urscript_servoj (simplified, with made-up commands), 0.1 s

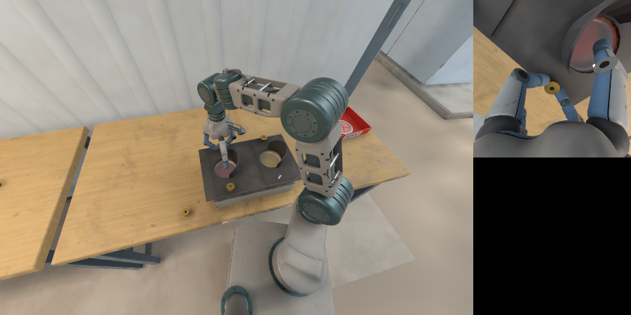R joints 17 -74 21 91 0 68 -56, 439 297 135, 0 0 -100, -40 92 0, 20, tips 0 -20 156, 100 0 154, 0 20 156, -99 0 155. Torso joints 575. Base. Head 7 55. Camera 12 173 685, 56 7 -82, 13 -99 0
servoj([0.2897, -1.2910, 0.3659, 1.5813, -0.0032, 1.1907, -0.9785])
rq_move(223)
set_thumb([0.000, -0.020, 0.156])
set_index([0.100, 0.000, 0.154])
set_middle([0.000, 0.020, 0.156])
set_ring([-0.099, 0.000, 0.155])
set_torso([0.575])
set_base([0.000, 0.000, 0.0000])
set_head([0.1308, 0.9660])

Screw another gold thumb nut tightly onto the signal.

servoj([0.2879, -1.2930, 0.3611, 1.5796, 0.0023, 1.1976, -0.9807])
rq_move(246)
set_thumb([0.000, 0.012, 0.134])
set_index([0.098, 0.000, 0.156])
set_middle([0.000, -0.027, 0.114])
set_ring([-0.097, 0.000, 0.156])
set_base([0.000, 0.000, -0.0006])
set_head([0.1294, 0.9651])
